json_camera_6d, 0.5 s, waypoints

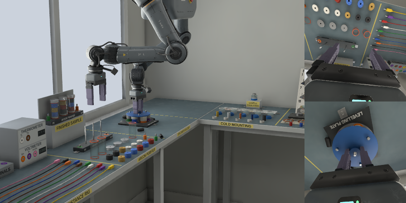R -80 55 2794, 1 98 19, -57 16 -81, 31. L -247 -6 2198, 1 98 19, -42 18 -89, 94. Base. Camera 662, -1 -98 -19
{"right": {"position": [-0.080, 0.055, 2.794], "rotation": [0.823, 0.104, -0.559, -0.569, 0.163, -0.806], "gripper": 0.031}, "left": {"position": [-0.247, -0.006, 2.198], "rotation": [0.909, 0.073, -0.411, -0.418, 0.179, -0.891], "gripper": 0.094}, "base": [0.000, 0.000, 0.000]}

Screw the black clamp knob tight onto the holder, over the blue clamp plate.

{"right": {"position": [-0.080, 0.053, 2.794], "rotation": [0.824, 0.105, -0.557, -0.566, 0.162, -0.808], "gripper": 0.047}, "left": {"position": [-0.248, -0.007, 2.198], "rotation": [0.908, 0.075, -0.412, -0.418, 0.180, -0.890], "gripper": 0.094}, "base": [0.000, 0.000, 0.000]}
